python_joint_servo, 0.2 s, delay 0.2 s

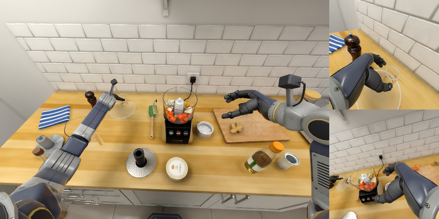R joints 69 50 -47 128 63 -87 68, 449 -204 330, 28 69 -67, 93 -38 0, 75, tips 15 2 124, 23 91 126, 6 91 125, -10 40 66, -22 39 59. L joints 33 51 -54 54 6 -45 103, 747 321 91, 62 -32 -72, -44 -90 3, 61, tips 16 -10 125, 24 -86 125, 6 -86 125, -10 -40 65, -21 -40 58. Torso joints 694. Base. Head 2 46. Camera 115 3 656, 69 2 -72, 4 -100 0
right.servo_j([1.208, 0.874, -0.816, 2.238, 1.093, -1.512, 1.184])
right.gripper.move(0.075)
right.move_thumb(0.015, 0.002, 0.124)
right.move_index(0.023, 0.091, 0.126)
right.move_middle(0.006, 0.091, 0.125)
right.move_ring(-0.010, 0.040, 0.066)
right.move_little(-0.022, 0.039, 0.059)
left.servo_j([0.571, 0.893, -0.941, 0.946, 0.101, -0.788, 1.789])
left.gripper.move(0.061)
left.move_thumb(0.016, -0.010, 0.125)
left.move_index(0.024, -0.086, 0.125)
left.move_middle(0.006, -0.086, 0.125)
left.move_ring(-0.010, -0.040, 0.065)
left.move_little(-0.021, -0.040, 0.058)
torso.move(0.694)
base.move(0.000, 0.000, 0.000)
head.move(0.035, 0.804)

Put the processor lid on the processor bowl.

right.servo_j([1.209, 0.873, -0.816, 2.238, 1.094, -1.512, 1.183])
right.move_index(0.023, 0.092, 0.126)
right.move_middle(0.006, 0.092, 0.125)
right.move_little(-0.021, 0.039, 0.059)
left.servo_j([0.469, 0.924, -0.922, 0.773, 0.066, -0.696, 1.850])
left.gripper.move(0.068)
left.move_thumb(0.015, -0.006, 0.125)
left.move_index(0.024, -0.089, 0.125)
left.move_middle(0.007, -0.088, 0.125)
left.move_ring(-0.010, -0.040, 0.067)
left.move_little(-0.021, -0.040, 0.060)
head.move(0.037, 0.804)
